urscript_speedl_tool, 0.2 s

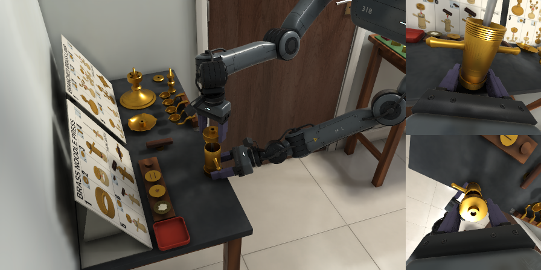R 13 782 938, -1 100 0, -81 -1 58, 59. L 17 932 937, -96 26 -7, -8 0 100, 59. Base. Camera 1750, -1 64 76, 100 2 0

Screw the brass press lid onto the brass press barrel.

speedl(in_tool([-0.003, -0.004, 0.105, 0.00, 0.00, 0.00]), a=5) # right
rq_move(120) # right
speedl(in_tool([0.000, 0.000, 0.000, 0.00, 0.00, 0.00]), a=5) # left
rq_move(120) # left
set_base([0.000, 0.000, 0.00])
